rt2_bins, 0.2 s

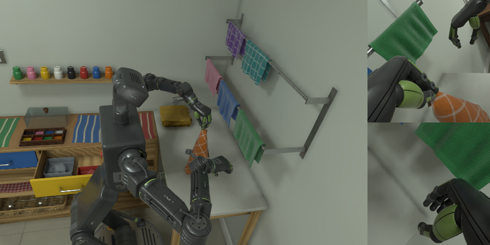R 456 -151 438, 33 12 -93, 87 33 35, 31, tips 14 24 124, 22 70 126, 4 70 126, -13 69 121, -28 72 109. L 446 89 520, 18 -26 -95, -56 76 -32, 0, tips 15 -43 124, 23 -47 125, 4 -50 126, -13 -47 122, -27 -49 109. Base. Camera -48 -923 1383, 28 75 -60, 95 -28 10

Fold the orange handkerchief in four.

0 129 116 119 126 129 134 174 129 128 128 127 128 127 128 128 128 128 128 128 128 128 128 126 117 128 131 130 105 255 128 128 128 128 128 128 128 128 128 128 128 128 128 128 128 128 128 128
